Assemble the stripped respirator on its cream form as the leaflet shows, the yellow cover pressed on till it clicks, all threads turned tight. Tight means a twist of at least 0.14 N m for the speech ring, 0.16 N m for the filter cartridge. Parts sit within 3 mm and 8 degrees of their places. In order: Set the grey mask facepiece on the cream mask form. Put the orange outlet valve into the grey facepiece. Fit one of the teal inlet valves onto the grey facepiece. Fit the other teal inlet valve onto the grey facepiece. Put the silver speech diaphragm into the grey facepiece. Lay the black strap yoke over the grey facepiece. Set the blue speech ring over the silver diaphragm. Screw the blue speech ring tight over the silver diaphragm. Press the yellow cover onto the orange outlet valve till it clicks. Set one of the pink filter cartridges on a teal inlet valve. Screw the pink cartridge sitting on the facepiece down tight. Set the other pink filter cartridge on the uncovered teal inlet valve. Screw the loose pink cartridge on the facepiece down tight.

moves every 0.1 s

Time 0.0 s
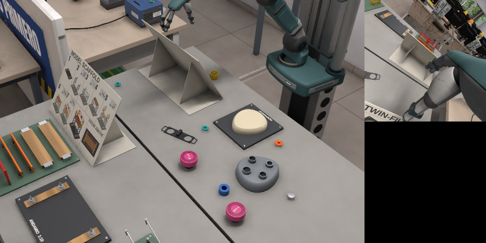C542 R497719639500600501412500452096t515488623i521606624m504606625e588712691

hold
Rm500498500
Ri498500500m500481499
Ri496500500m500456485
Ri495500500m501444462
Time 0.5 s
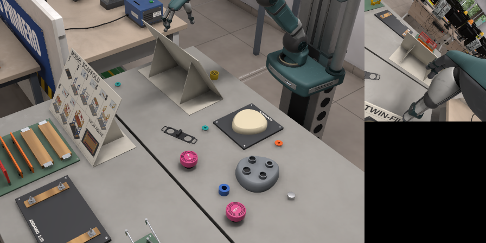C542 R497719639500600501412500452087t515488623i518605624m504573618e588712691

Rm502458456
Ri498500500m502481468
Rm501496486
Rm501499493
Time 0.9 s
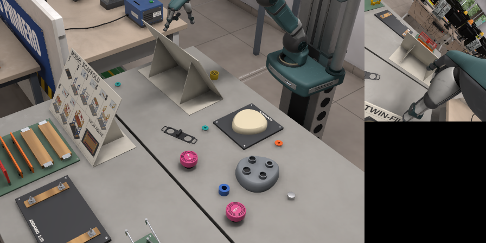C542 R497719639500600501412500452072t515488623i516605624m506544578e588712691

Rt500501500i499499500m500500495
R501494500t500511501i499489501
R502485501500499500500t500514501
R506484504502497501500t500515501i500486501
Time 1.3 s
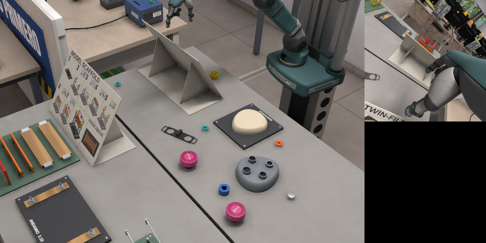C542 R498714639499600501413500451055t515499624i515595625m506544574e585715690

R512489507503495502500t500513500i500487500
R518495510504493503500t500513500i500487500
R521504512505492503500t500512500i500489500
R521506512507490502500t500512500i501490500m500500499
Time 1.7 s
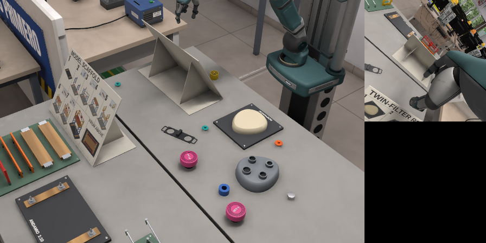C542 R505714644495600508418500442033t515514624i515579625m506544574e596707695

R520500512509488502500t500503500i500496500m500500501
R518491511510486501500t500505499i500493499m500499500
R515483510511486500500t500498500i500501500m500500501
R515482510511486500500i500502500
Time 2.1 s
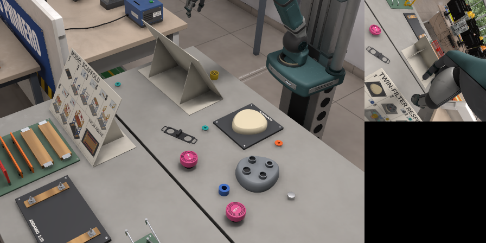C542 R513709650489597522432509427026t515518624i515575625m506543574e601704698

R518485512511485500500
R521488514510485500500t500499500
R521493514510486500500
R519493513510485499500
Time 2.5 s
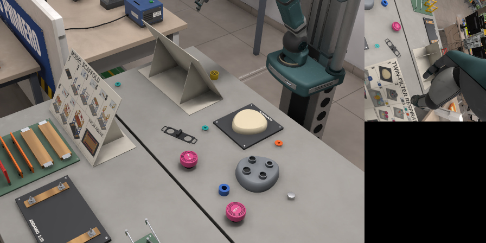C542 R521704656482593533450521416029t515516624i515577625m506544575e604702699

R518488513510485499500
R517483513509486498500
R517479513509486498500
R513487511507489498500
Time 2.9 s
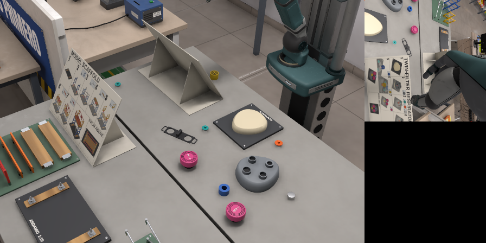C542 R528697662475588541470533411029t515516624i515577625m506544575e601704697

R507502507505493498500
R504508505503496499500
hold
hold
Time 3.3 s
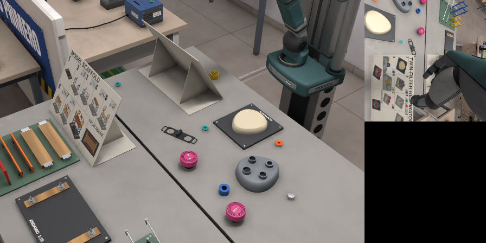C542 R530698663474587543475537410029t515516624i515577625m506544575e604702699

hold
R500499499t500499500i500501500
R502493496t500490500i500510500
R503489490499499500500
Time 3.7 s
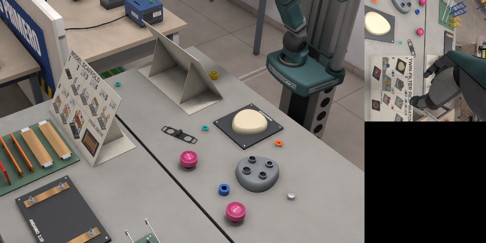C542 R530696662474587542475536410037t515512624i515582625m506544575e602703698

R505500479499497501500
R508515470498495501500
R512526466498494502500
R512533462497493502500
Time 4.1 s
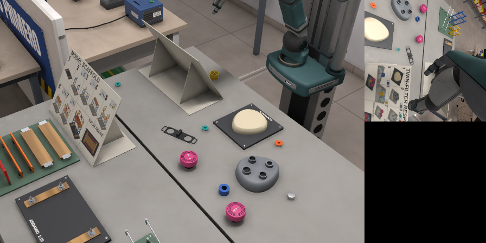C542 R534704649469587538482533408044t515506624i515587625m506544575e608701697

R512536459497494502500
R513537457497494501500
R513535456497493501500
R513533455496493502500
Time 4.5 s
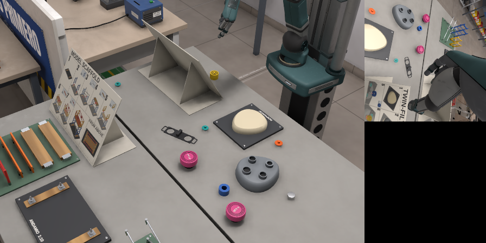C542 R538719631464588531490530405044t515506624i515587625m506544575e615699698

R514531453496493502500
R515529452496492502500
R515529452496492503500
R515530453496492503500
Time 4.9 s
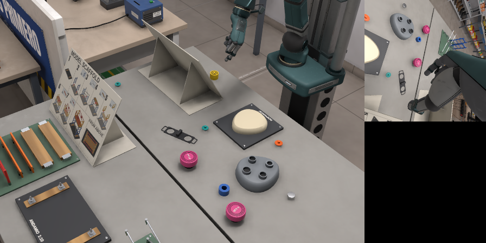C542 R542731613459588523499525403044t515506624i515587625m506544575e616700694

R516531455495492503500
R516534456495493503500
R516535458495493503500
R516535458495493503500
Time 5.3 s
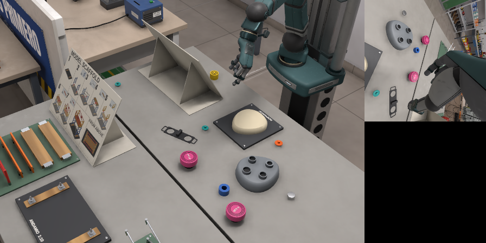C542 R549747592453587512510519402044t515506624i515587625m506544575e615702688

R517536458495493503500
R517537459495493504500
R516537460495493504500
R516537460495493504500
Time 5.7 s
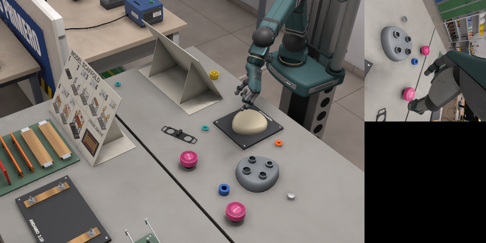C542 R555762574448585501519513403044t515506624i515587625m506544575e614705680

R517536459494493504500
R518535459494492505500
R518534459494492505500
R518534458494493505500
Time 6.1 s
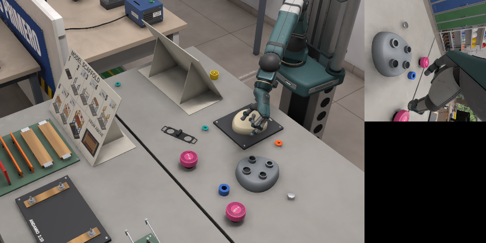C542 R561777556443581488529507405044t515506624i515587625m506544575e614711670

R519534458493493505500
R518533461493493505500
R516532466494494505500
R514531472495495504500
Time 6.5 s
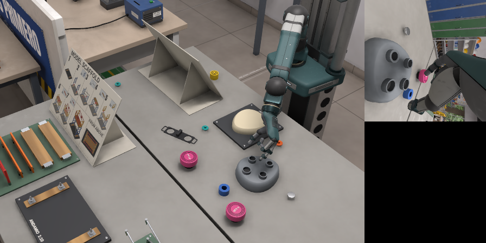C542 R567790541440576477537502407044t515506624i515587625m506544575e613720658

R509528482496497503500
R506523490498498502500
R504513495
hold
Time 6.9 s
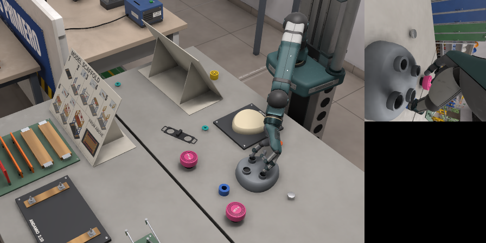C542 R570799535438574473541500409044t515506624i515587625m506544575e613726653

hold
hold
R502507504
R503513507500500499500
R502514504
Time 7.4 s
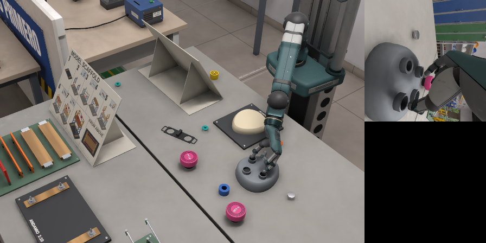C542 R571802537439574473540500409044t515506624i515587625m506544575e613725653

R501513501
R500509500
hold
R500502501
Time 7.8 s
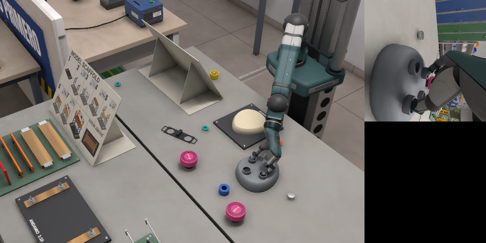C542 R571805537439574473540499408044t515506624i515587625m506544575e613726653

hold
Rt500506500i501494500
hold
Ri501494500
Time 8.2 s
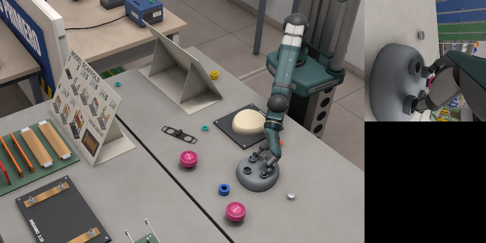C542 R571806537439574473540500408039t515509624i515584625m506544575e613726653

Rt500501500i501498500
Rt500504500i501494500m500500498
Rt500505500m500500497
Rm500500497
Rt500506500i500494500m500500497
Rm500500497
Rm500500497
hold
R499500500501501499500m500500497
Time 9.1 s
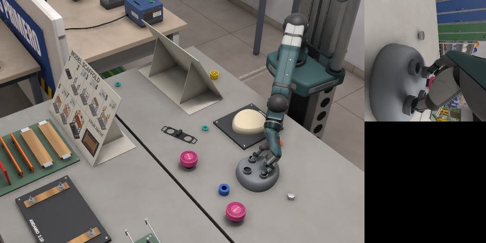C542 R571806537439575473540500408038t515510624i514583625m506544569e613726653

R499499499502504494500
R498499499504507490500
R497499499505509487500
R498498499504511487500
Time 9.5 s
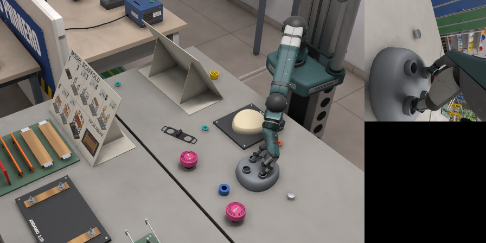C542 R571806537449585484529500404038t515510624i515582625m506544566e612728651

R498499499503511487500
R497499499503512487500
R497499500502512488500
R497499500501513488500
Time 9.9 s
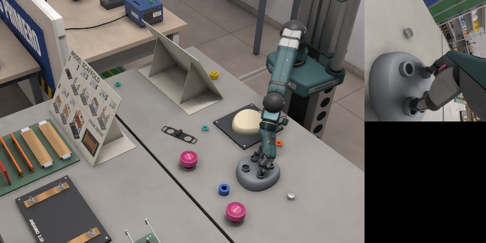C542 R571806537462592494514500401038t514510624i515582625m506544566e610732649

R497499500501513488500
R497500500501513489500
R498500501500513489500
R498500501499514489500
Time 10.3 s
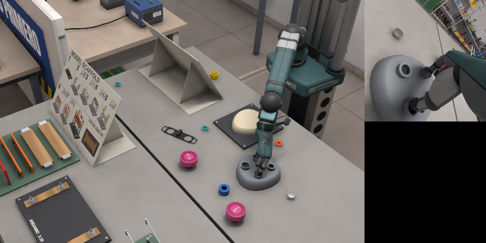C542 R570806538479598501493500400038t514510624i515582625m506544566e609735647

R498500501498514490500
R497500501498514490500
R498500501498514490500
R498500501497514490500
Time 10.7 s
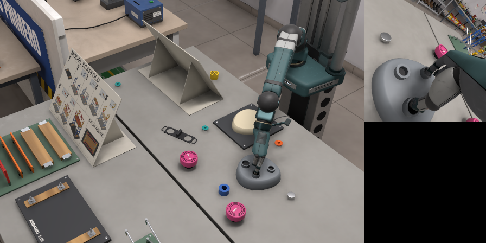C542 R570806538497600501469500405038t514510624i515582625m506544566e608736647

R498500502496514491500
R498500503496514491500t502506500
R498500502496514491500
R498500502495514491500
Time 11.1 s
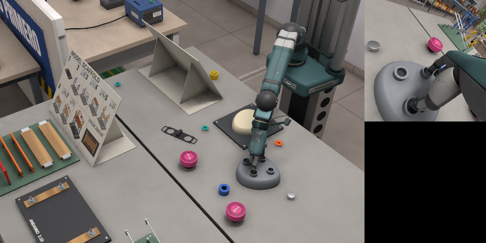C542 R570806538510599494450500414038t515510624i515582625m506544566e607734649

R499500502494514491500
R499501503494514491500
R499501503493513492500
R499500503493513492500
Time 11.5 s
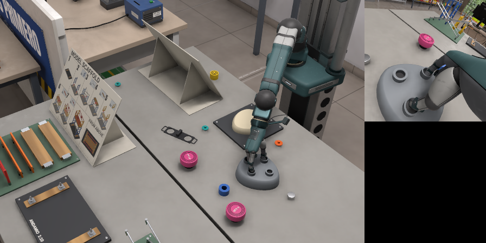C542 R570806539521596481433499426038t515510625i515582625m506544566e607731651

R500501503492513492500
R500501503491513492500
R500501503491512492500
R499501503490512492500
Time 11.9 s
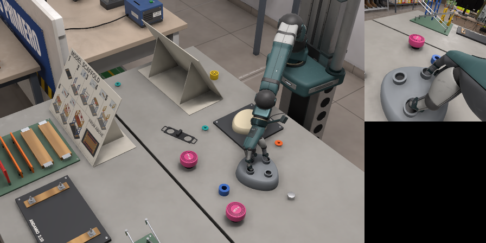C542 R571806539527589463420500440038t516510625i515582625m506544566e608727654

R499501503489511492500
R500501504489510493500
R500502504488510493500
R500502503487510493500
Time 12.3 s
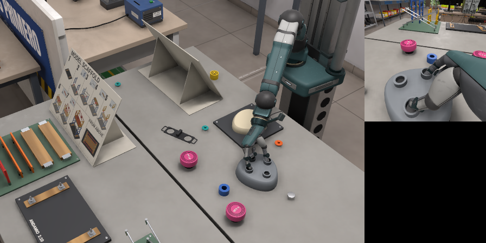C542 R571806540529577444411500454038t516510625i515582625m506544566e609724656

R500502502486509493500
R500502502487507494500
R500502502492504497500
R500501501
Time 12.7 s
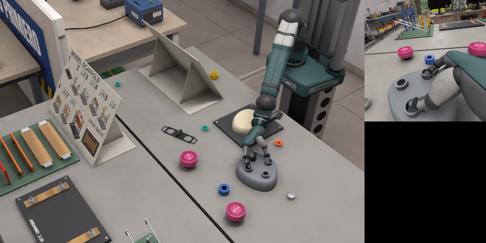C542 R571806540529566430408500462038t516510625i515582625m506544566e609723657

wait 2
Rt500503500i500497500
Rt499500500i500499500
Rt500498500i500502500
Rt500496500i500504500
Rt500496500i500504500
hold
Rt500497500i500502500
Rt499497500i500502500
hold
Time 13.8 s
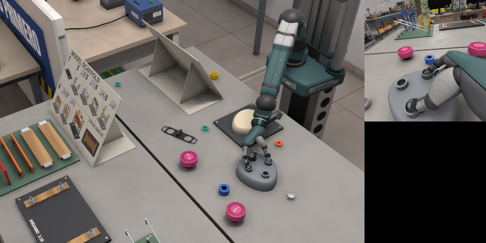C542 R571806540529566430408500462045t517506625i515587625m506544566e609723657

hold
Ri499501500
R500499500
R500494500
R500485501t498497500m500500508
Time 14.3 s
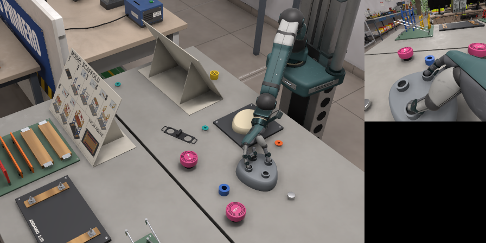C542 R571804540529566430408500462047t516504625i514588625m506544567e609723657

R500479501t500503500i501495500m500500507
R500478501t500510500i501489500m500500503
R500482500t501518499i502483499m500500497
Rt500499500i500505500m500500502
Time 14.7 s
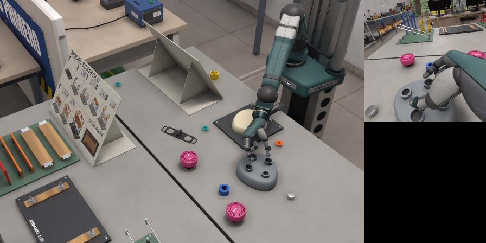C542 R571796541529566430408500462029t516515625i516575625m506543571e610719660

R500498500m500500503
hold
hold
R500499500
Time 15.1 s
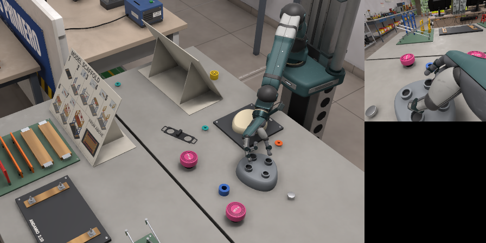C542 R571796541529566430408500462044t515506625i515588625m506543574e611719661

R500495500e500496500
R500490500e500490500
R500485500e500485499
R500481500e500481500
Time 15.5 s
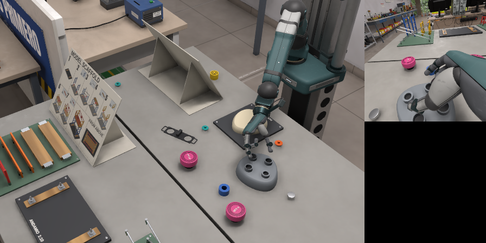C542 R571791540529566430408500462045t515506625i515588625m506543574e611715661

R500477500e500479501
R500475500e501478502
R500478500e500479501
R500479500e500479500
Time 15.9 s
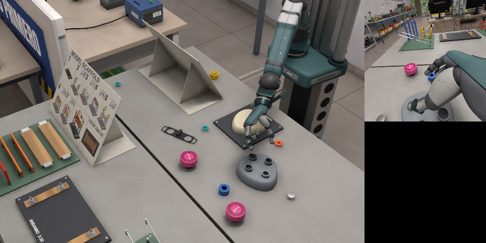C542 R571780540529566430408500462045t515506625i515588625m506543574e611706661

R500479501e500479500
R500479501e500479501
R500480500e500480500
R500480500e500480500
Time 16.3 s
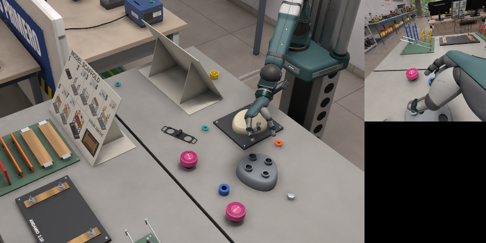C542 R571771541529566430408500462045t515506625i515588625m506543574e611697661

R500481500e500480500
R500480500e500480500
R500480500e500480500
R500480500e500480500
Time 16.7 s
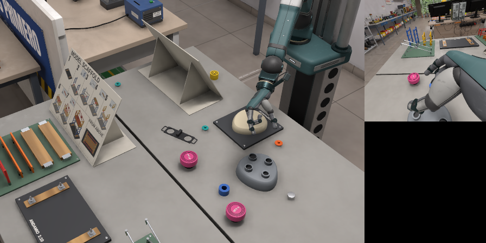C542 R571762541529566430408500462045t515506625i515588625m506543574e611688661

R500479500e500480500
R500481500e500480500
R500480500e500480500
R500480500e500480500
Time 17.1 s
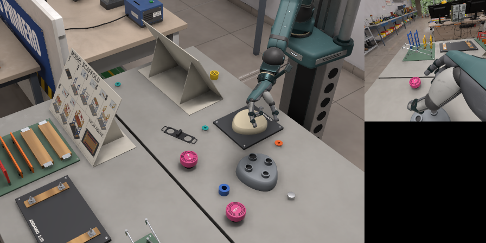C542 R571753540529566430408500462045t515506625i515588625m506543574e611679661

R500480501e500480500
R500480501e500480500
R499480500e500480500
R499481500e500480499
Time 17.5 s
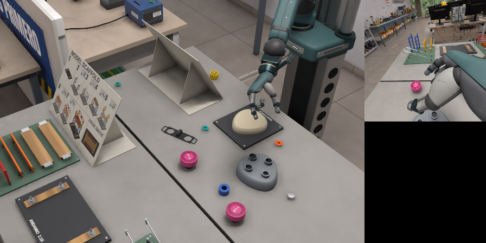C542 R571744541529566430408500462045t515506625i515588625m506543574e611670661

R500483500e499481498
R500487500e499484498
R500493500e500490499
hold
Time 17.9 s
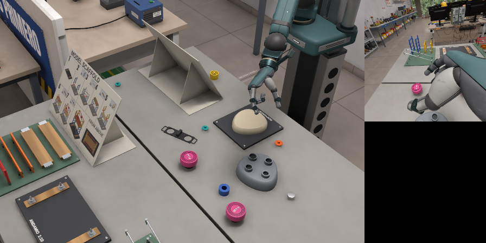C542 R571740541529566430408500462045t515506625i515588625m506543574e610663660

hold
hold
hold
hold
R500498500
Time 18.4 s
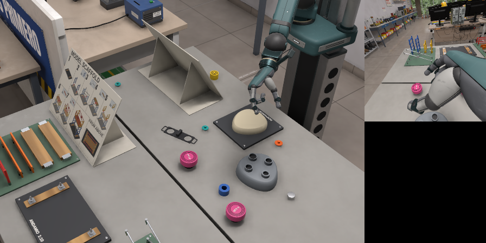C542 R571740541529566430408500462045t515506625i515588625m506543574e610663660

R500496500e500496500
R500491500e500492500
R500486501e500487500
R500482501e500482500
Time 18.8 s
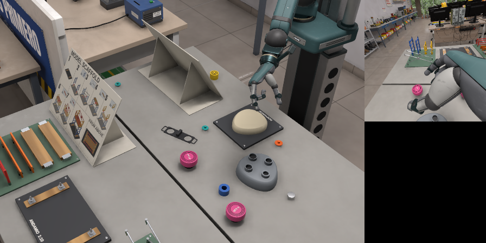C542 R571735541529566430408500462045t515506625i515588625m506543574e611660661

R500478500e500479500
R500474500e501478501
R500475500e501478502
R500479500e500479500
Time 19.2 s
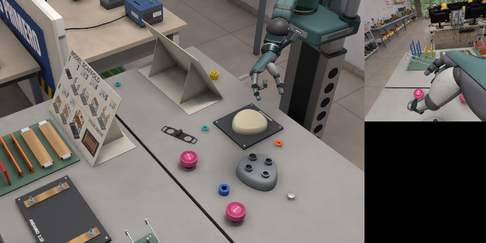C542 R571724541529566430408500462045t515506625i515588625m506543574e611650661

R500479500e500479500
R500480500e500479500
R500480501e500479500
R500479501e500479500
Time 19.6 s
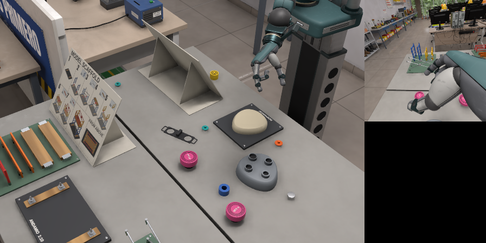C542 R571715541529566430408500462045t515506625i515588625m506543574e611641661

R500478500e500479500
R500479500e500480500
R500480500e500480500
R500479500e500479500
